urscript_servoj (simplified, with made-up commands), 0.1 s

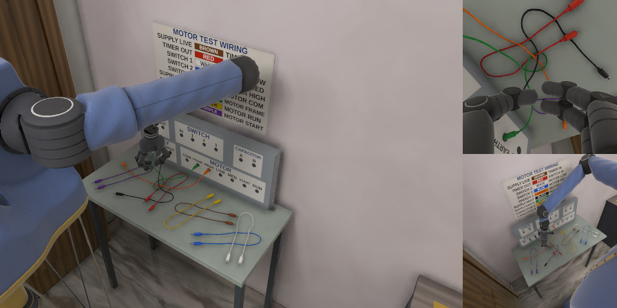R joints 89 27 -119 112 -56 -15 31, 645 -51 110, 7 10 -99, -77 64 1, 4, tips 0 -15 159, 15 12 160, -15 12 160. Torso joints 906. Camera -417 -861 1178, 73 30 -61, 40 -91 3
servoj([1.5576, 0.4723, -2.0772, 1.9490, -0.9841, -0.2557, 0.5360])
rq_move(249)
set_thumb([0.000, -0.015, 0.159])
set_index([0.015, 0.012, 0.160])
set_middle([-0.015, 0.012, 0.160])
set_torso([0.906])

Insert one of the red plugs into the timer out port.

servoj([1.5776, 0.4773, -2.1195, 1.9599, -0.9348, -0.2177, 0.2200])
rq_move(255)
set_thumb([0.000, -0.010, 0.159])
set_index([0.015, 0.007, 0.160])
set_middle([-0.015, 0.007, 0.160])
